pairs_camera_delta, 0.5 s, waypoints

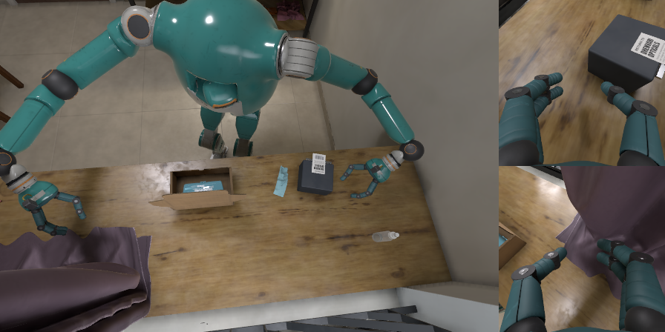R -528 166 753, 48 75 46, -73 63 -26, 45, tips 0 -32 146, 12 30 147, -12 30 147. L 378 76 958, -70 55 46, -41 -83 37, 57, tips 0 38 145, 12 -36 146, -12 -37 146. Base. Camera 1354, 5 -33 -94

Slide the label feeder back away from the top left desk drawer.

R: position x=+0 y=+0 z=+0 thumb thumb_x=+0 thumb_y=+0 thumb_z=+0 index index_x=+0 index_y=+0 index_z=+0 middle middle_x=+0 middle_y=+0 middle_z=+0 | L: position x=-16 y=-20 z=+28 rotation rx=+1.1 ry=+8.4 rz=+19.3 grip=+1 thumb thumb_x=+0 thumb_y=+0 thumb_z=+0 index index_x=+0 index_y=+0 index_z=+0 middle middle_x=+0 middle_y=+0 middle_z=+0 | base forward=+0 left=+0 turn_left=+0.0
